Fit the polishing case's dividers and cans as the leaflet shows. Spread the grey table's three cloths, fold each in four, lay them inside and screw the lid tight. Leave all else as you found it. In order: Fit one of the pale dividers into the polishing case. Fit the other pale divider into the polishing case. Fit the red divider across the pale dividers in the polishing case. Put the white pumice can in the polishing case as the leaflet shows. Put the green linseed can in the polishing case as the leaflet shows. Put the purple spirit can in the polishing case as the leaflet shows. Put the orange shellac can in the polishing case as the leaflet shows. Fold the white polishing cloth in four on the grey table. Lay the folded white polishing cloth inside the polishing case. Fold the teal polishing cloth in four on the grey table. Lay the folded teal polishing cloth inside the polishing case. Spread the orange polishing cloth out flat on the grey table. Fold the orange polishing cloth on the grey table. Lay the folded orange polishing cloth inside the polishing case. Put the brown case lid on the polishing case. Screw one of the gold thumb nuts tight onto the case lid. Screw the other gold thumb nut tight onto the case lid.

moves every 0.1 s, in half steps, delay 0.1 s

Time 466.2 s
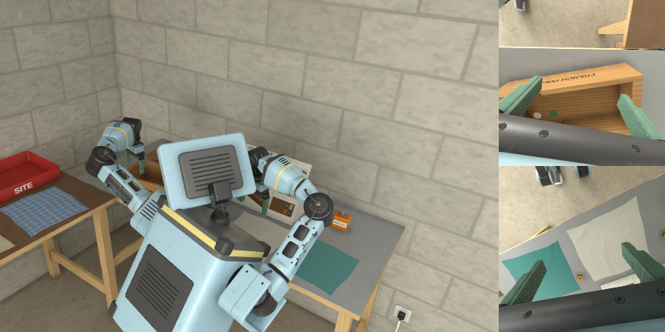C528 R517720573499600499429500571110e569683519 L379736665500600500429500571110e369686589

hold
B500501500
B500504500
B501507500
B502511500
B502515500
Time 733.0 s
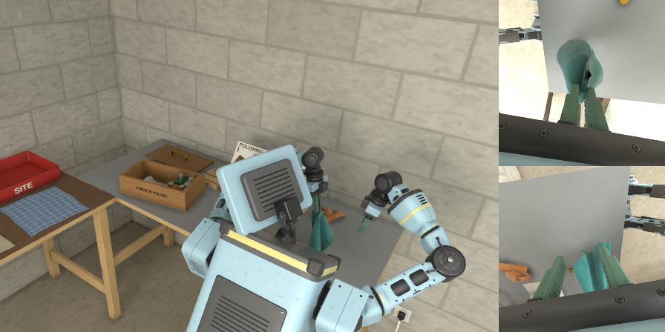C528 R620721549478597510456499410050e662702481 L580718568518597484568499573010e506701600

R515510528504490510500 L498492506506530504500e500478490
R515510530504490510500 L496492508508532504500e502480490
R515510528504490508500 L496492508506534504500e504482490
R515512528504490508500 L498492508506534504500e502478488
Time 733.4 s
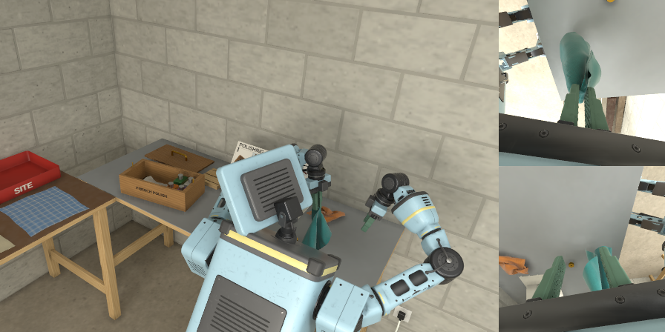C528 R623723555470595510463499407050e662705484 L580716570511598485584498554010e507697597

R515512528504490510500 L498492506506534502500e504484490
R517510528504490510500 L496492506506534502500e506486490
R517510528504490510500 L498492508506532504500e504482488
R515510528504490510500 L498492508508532504500e506478486
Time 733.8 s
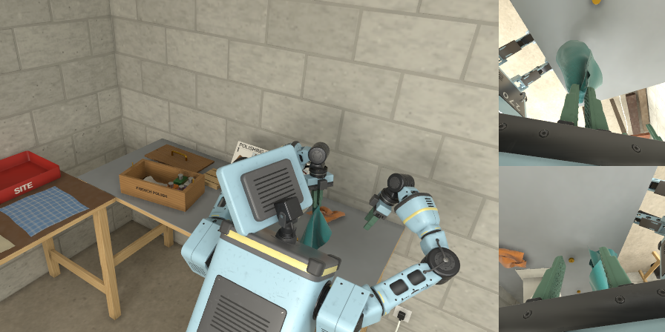C528 R627726562462592510471498404050e662709488 L579714572505599488595499531010e508693595

R515510528504490510500 L498492508508534502500
R517512528504490510500 L496492508508534500500
R513510528504488510500 L496494510508532500500e502496496
R509508526504490510500 L498496510510532500500e492484492
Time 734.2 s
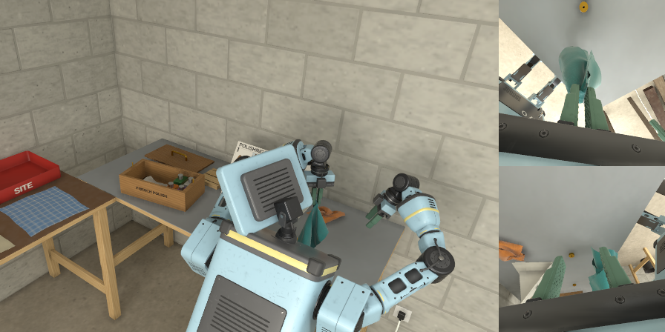C528 R630728568453588509479499402050e661712493 L579713573502600493600499505010e509691593

R503506524504490510500 L498496510510532498500e492482492
R497506522504490512500 L496494510510532496500e492492498
R487506522502490514500 L496496510510532496500e494500502
R483504522502490514500 L498496510510532496500e494502504
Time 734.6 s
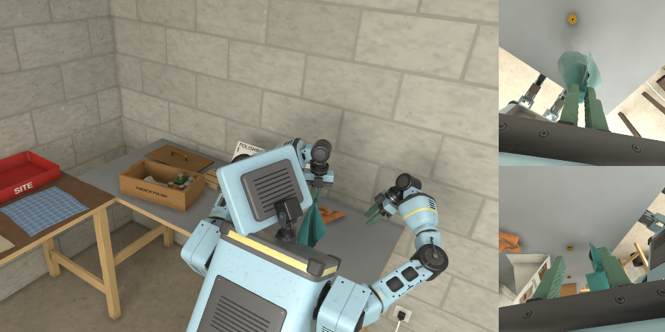C528 R630729573445583507487500401050e658714498 L578712576503600500598497480010e508689593

R481502522502490514500 L498496510510532496500e494502504
R481502520502492514500 L498496510512532494500e492500504
R479502519502490514500 L498496510512532494500
R480502517502490514500 L498496510510532496500
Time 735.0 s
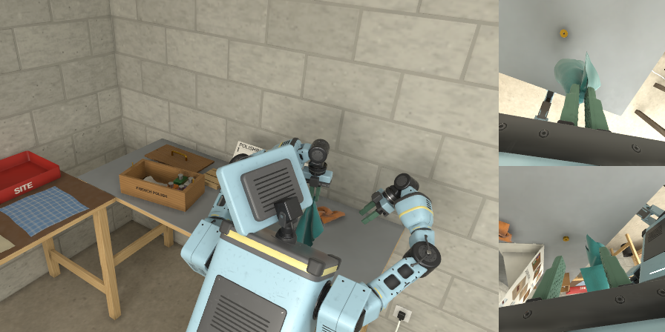C528 R626730577436576504494500400050e655716504 L577711578507599508590497456010e506689593

R482504518502492512500 L498498510510532496500
R486502514500494510500 L498496508510532496500
R492500508500496506500 L498496508510532494500
R496500506500498504500 L500498508510532494500
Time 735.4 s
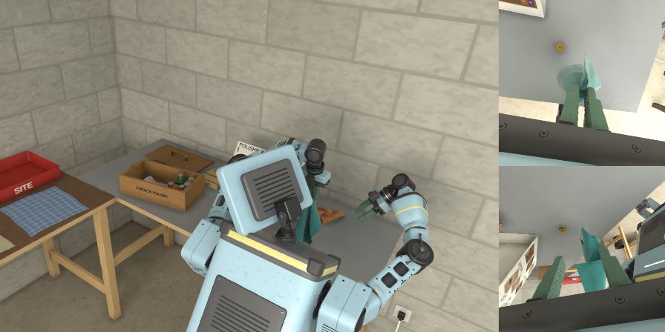C528 R622730580430571500499500400050e652718508 L577710580513598513576499435010e504691595

L500498506508532492500e482504508
L500500504506532492500
R498500500 L500500502506532490500
L500502502504532488497
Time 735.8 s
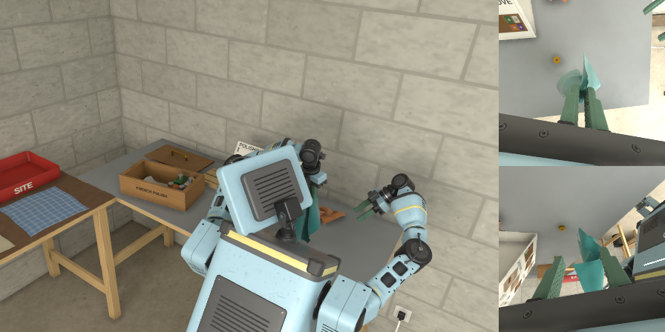C528 R622730581429571500500500400050e652718509 L577710581522596514558499418010e500693597

L500502502504532488500
L500502502504532490500
L500500500504532490500
L500500500504532488497
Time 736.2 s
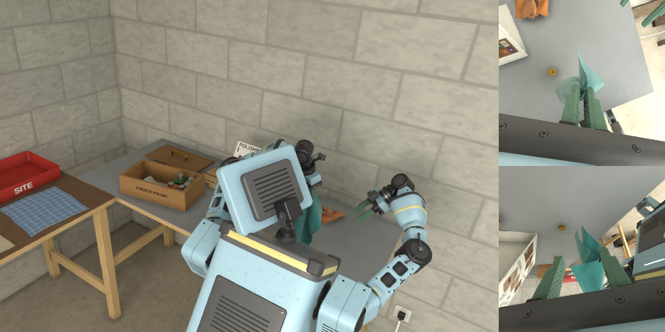C528 R622730581429571500499500400050e652718509 L577710581533594510535498406008e496697601

L500502500504530488500
L500502500504530490500e480518511
L500502498504530488500
L500502498502528484500
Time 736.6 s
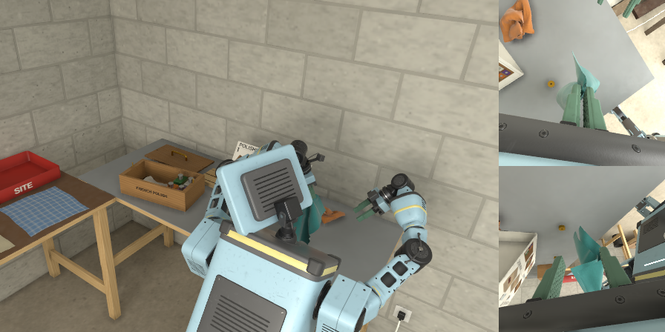C528 R622730581429571500499500400050e652718509 L577711580545589503509499400003e492702603

L500504500503522480497
L498506502503514476500
L498508500503508474500e466546515
L500506500501502472504
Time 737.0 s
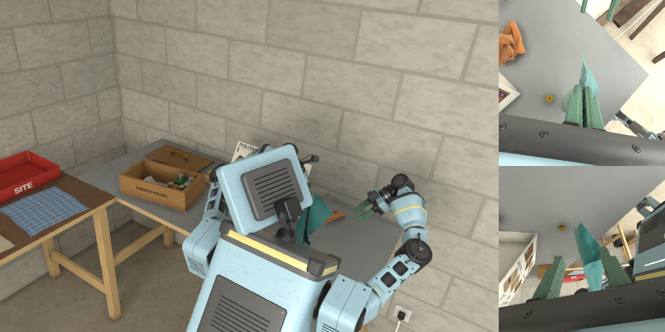C528 R622730581429571500499500400050e652718509 L577712581559581500500500400002e485710607

L502504500501500476500
L500504500501500480500
L500504500500500488500
L500502500498500494500
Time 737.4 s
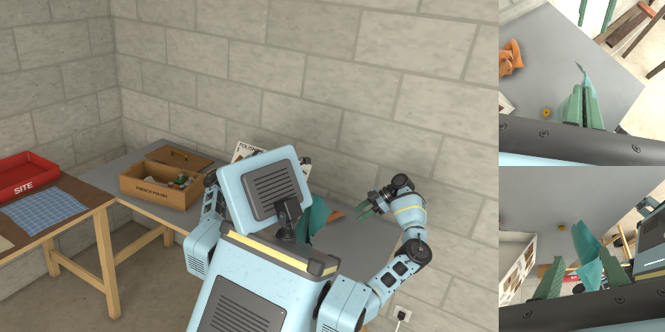C528 R622730581429571500499500400050e652718509 L577713580570571500500500400002e480717608

hold
L500500500500500500500
hold
hold
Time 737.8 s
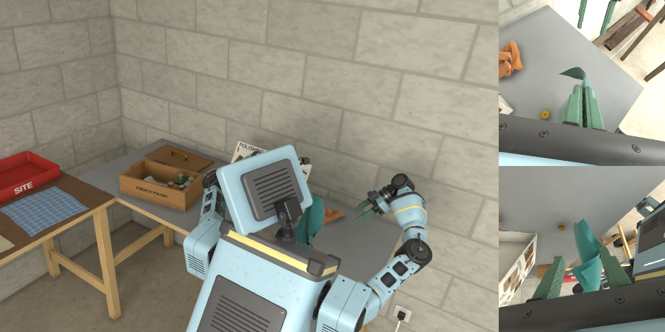C528 R622730581429571500499500400050e652718509 L577713580571571500500500400002e480717608

hold
hold
hold
hold
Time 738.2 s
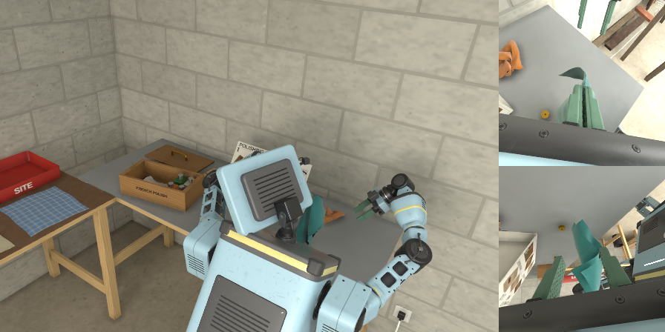C528 R622730581429571500499500400050e652718509 L577713580571571500500500400002e480717608

hold
hold
hold
hold
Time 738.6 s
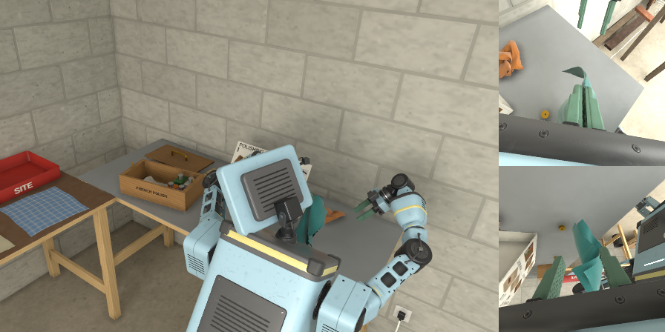C528 R622730581429571500500500400050e652718509 L577713580571571500500500400002e480717608

hold
hold
hold
hold
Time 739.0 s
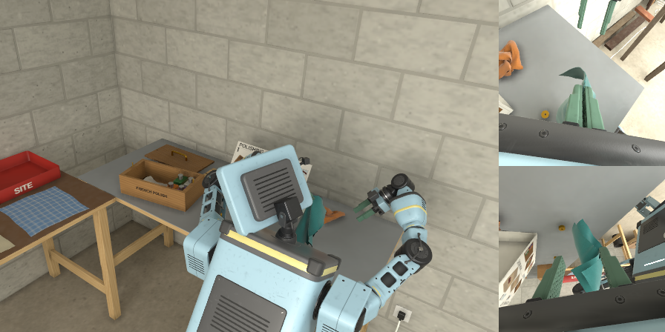C528 R622730581429571500500500400050e652718509 L577713580571571500500500400002e480717608

hold
hold
hold
hold
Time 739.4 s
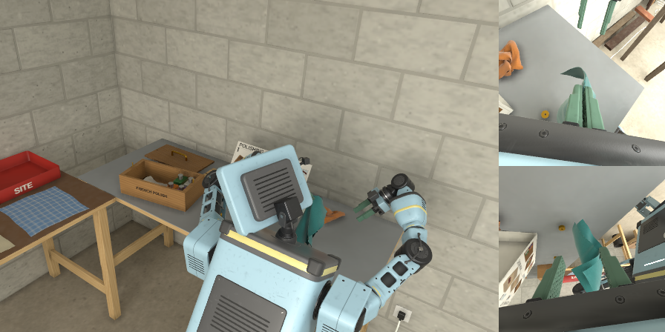C528 R622730581429571500500500400050e652718509 L577713580571571500500500400002e480717608

hold
hold
R496500502504496500500
R492500506508492498500
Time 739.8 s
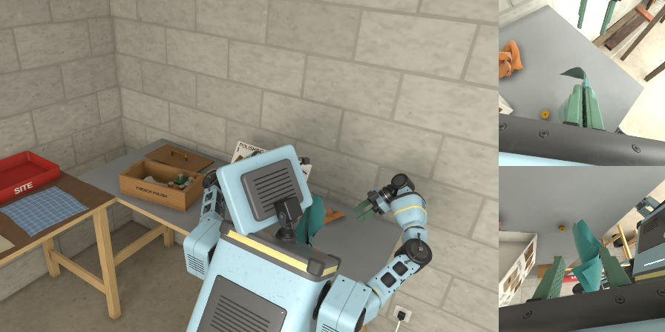C528 R622730581429571500501501400050e652718509 L577713580571571500500500400002e480717608

R486500512510486496500
R480498515514482496497
R471498521520476495500
R469498523524474493500e477488523
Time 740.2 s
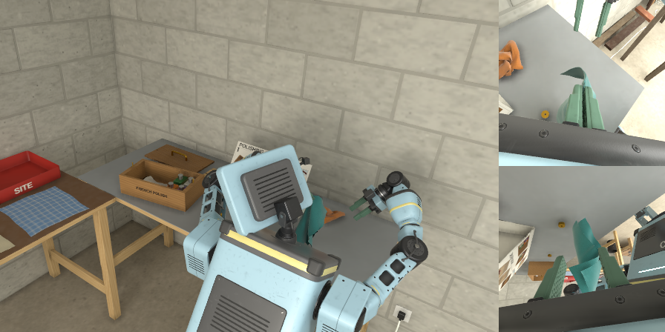C528 R617730584431573499515512402047e648718513 L577713580571571500500500400002e480717608

R467498525524472493500e475486519
R469498523524472495500
R467500525524472495500
R469504525522474493500
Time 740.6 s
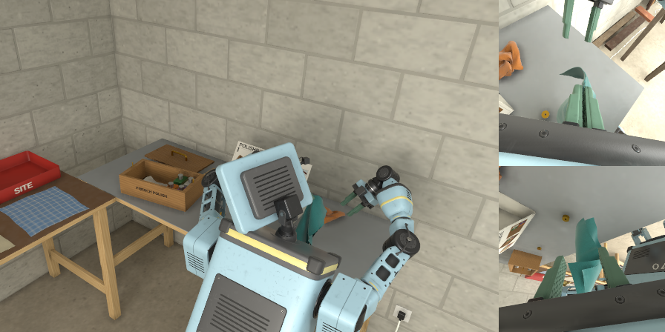C528 R610730590435576498536529411047e642715518 L577713580571571500500500400002e479716608

R469498523524474493500
R469498521524474493500 L500498500
R469502519522472495500
R470504515520472495500
